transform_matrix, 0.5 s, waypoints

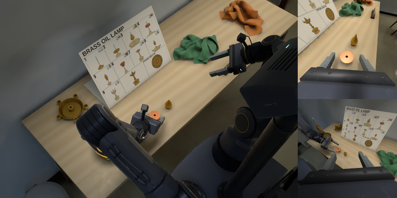R 312 -280 289, 65 50 -57, 61 -79 0, 71. L 413 -59 50, 26 -77 -58, -95 -32 0, 78. Base. Camera -48 428 1199, 39 -39 -84, -70 -71 0
right matrix: 0.456 0.608 0.650 0.312 0.347 -0.794 0.499 -0.280 0.819 -0.002 -0.573 0.289; gripper: 0.071
left matrix: 0.188 -0.947 0.262 0.413 -0.553 -0.323 -0.768 -0.059 0.812 -0.001 -0.584 0.050; gripper: 0.078
base: 0.000 0.000 0.000

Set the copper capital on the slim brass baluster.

left matrix: 0.187 -0.946 0.263 0.419 -0.553 -0.323 -0.768 -0.072 0.812 -0.001 -0.584 0.028
